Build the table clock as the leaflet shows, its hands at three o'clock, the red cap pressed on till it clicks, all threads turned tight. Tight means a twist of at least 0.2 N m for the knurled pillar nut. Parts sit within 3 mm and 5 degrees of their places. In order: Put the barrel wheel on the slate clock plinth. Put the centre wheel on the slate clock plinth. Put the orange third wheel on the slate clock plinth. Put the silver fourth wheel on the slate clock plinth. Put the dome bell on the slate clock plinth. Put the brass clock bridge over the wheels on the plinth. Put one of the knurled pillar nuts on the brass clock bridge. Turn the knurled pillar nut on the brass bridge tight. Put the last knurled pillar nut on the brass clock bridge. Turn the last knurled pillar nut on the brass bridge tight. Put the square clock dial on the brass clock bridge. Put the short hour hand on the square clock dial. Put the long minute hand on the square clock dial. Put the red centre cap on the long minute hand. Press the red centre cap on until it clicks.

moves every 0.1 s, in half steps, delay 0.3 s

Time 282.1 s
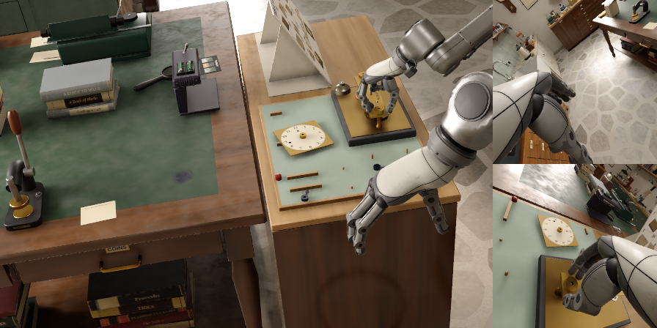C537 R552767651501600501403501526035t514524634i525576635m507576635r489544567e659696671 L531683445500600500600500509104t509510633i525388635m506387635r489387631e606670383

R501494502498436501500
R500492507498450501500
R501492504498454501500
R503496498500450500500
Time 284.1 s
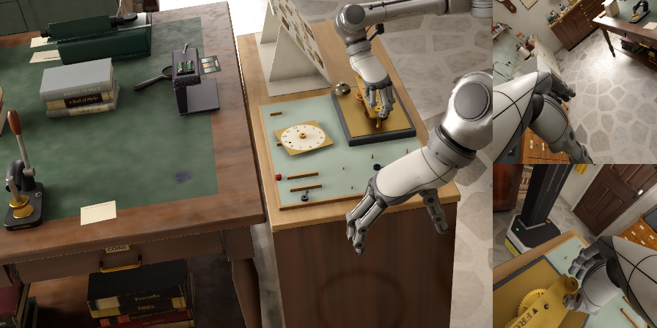C537 R552767651500600500539500408034t514525634i525576635m507576635r489544571e622702662 L531683445500600500600500509104t509510633i525388635m506387635r489387631e606670383

Rt501504500i500496500m500495500
R502498499i500496500m500495500
Rt501503500i500496500m500495500
Rt500499500i500496500m499500500
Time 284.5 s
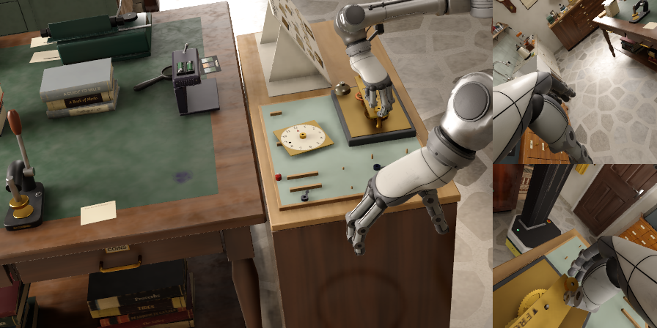C537 R552767651500600500539500408023t515531634i525571635m507570635r489544571e622702662 L531683445500600500600500509104t509510633i525388635m506387635r489387631e606670383

Ri500495500
Rt500504499i500499500m500497499
Rt501509498i499497498m500494498r500500498
Rt501507499i499498499m500495499r500500497
Rt500507498i499497498r500500497
Rt500507498i500496499m500496498r500500497
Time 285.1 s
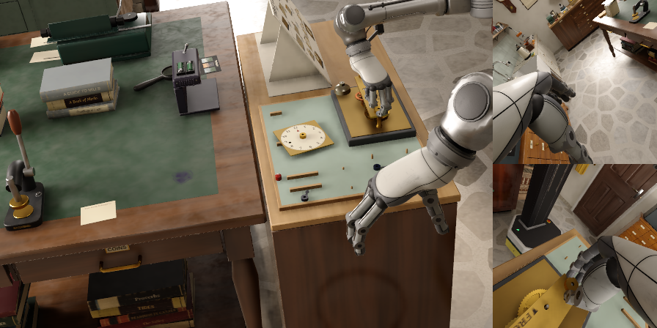C537 R552767651500600500539500408018t516533634i526567636m507567635r489544570e622702662 L531683445500600500600500509104t509510633i525388635m506387635r489387631e606670383

Rt500506498r500500497
Rt500506498r500500497
R503500498501502502500
R503500498501520502500t500506499i499497499r500501497
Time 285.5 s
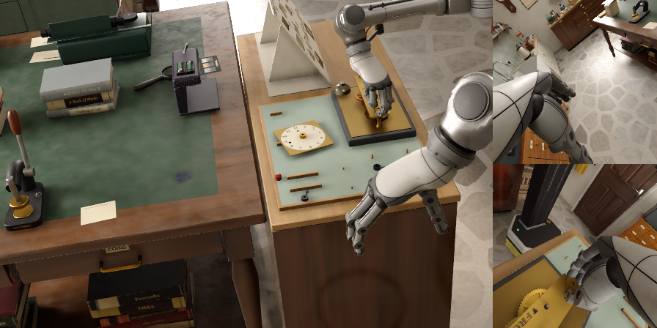C537 R552767651500600500539500408017t516533634i526567635m507567635r489544566e622702662 L531683445500600500600500509104t509510633i525388635m506387635r489387631e606670383

R503498500500544500500e525486514
R503498500500570500500t500508498m500495498r500501498
R503498500500588500500t500509498i499496499r500501498
R503498500498598501500t500510497m499494498
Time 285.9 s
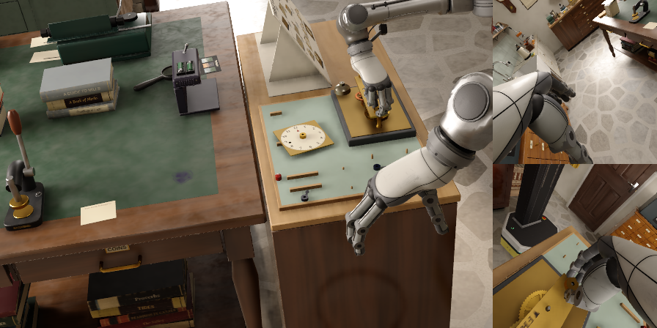C537 R552767651500600500523500403018t516533634i526567635m507567635r489545563e626700664 L531683445500600500600500509104t509510633i525388635m506387635r489387631e606670383

R503498500500600503500t500510498i499495499r500501499e578434524
R503498500500598503500t500509498r500501499
R502500499500594503500t500509498e536406508
R502500499500578503500t500508497i499494498
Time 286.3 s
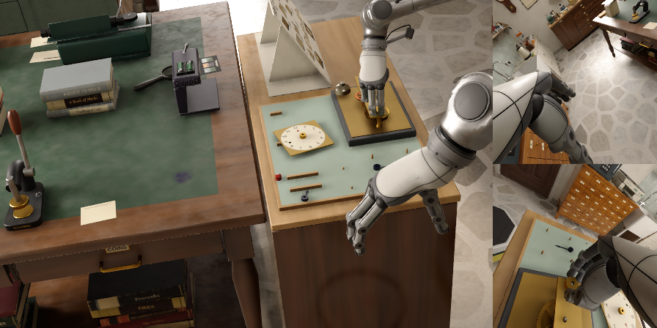C537 R552767651501600501454501411017t516534634i526568635m506567635r489546561e642689670 L531683445500600500600500509104t509510633i525388635m506387635r489387631e607670383

R503498500501558504500t500509497
R501498502501548504500t500509497
R503498498500544503500t500509498e517504503
R502500493498552501500t500509498e546564511
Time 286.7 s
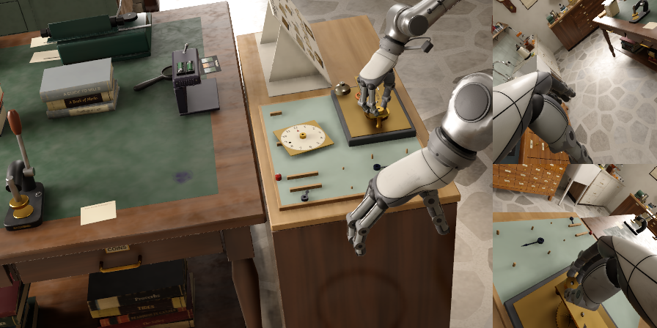C537 R552768651501600501412501452016t516534634i526568635m506566635r489546560e647671671 L531683445500600500600500509104t509510633i525388635m506387635r489387631e606670383

R504500495498568501500t500510498m500497499e563618511
R504498499500582503500t500511497i499496499
R502498499502592503500t500511497
R500498497502596503500t499509497e493622480
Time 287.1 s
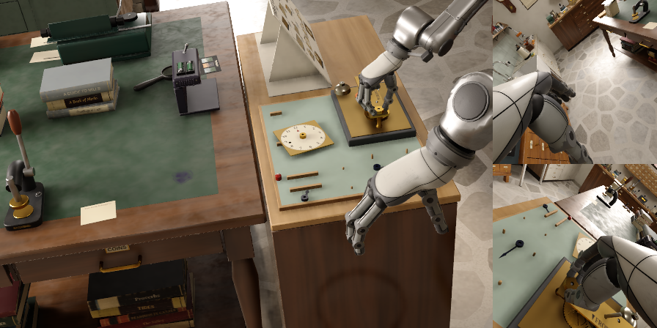C537 R552768651501600500400501491016t516533634i525567635m506565634r489546560e655681672 L531683446500600500600500509104t509510633i525388635m506387635r489387631e606670383

R500498497501598502500t499509498
R499498498502594499500t499510498
R499498498502578499500t499510497
R500498497502558499500t500508497i500497499m500498499
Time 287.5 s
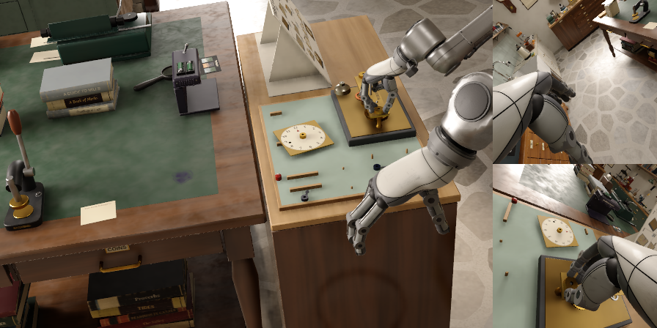C537 R552768651499600499420500559016t516533634i525567635m506565635r489546560e657707669 L531683445500600500600500509104t509510633i525388635m506387635r489387631e606670383

R500498497502530499500t500503499i500499500m501500500
R500496500t500501500i500501500m500501500
Rt500500501i500502500m500501500
R500496497500496497500t500501500m499502500
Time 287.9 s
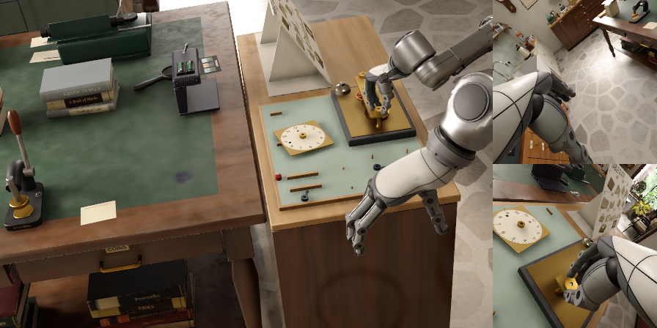C537 R552767651499600500453500588017t515532634i525567635m506565634r489546560e648718664 L531683445500600500600500509104t509510633i525388635m506387635r489387631e606670383

R502496496502478499500t500500499i500502500m500502500e510478510
R502498499500454500500t500498499i500504500m500504500
R503498500500430500500t499494499i500507500m500508500r500499504
R504498499500416500500t499494500m500508501r500497507
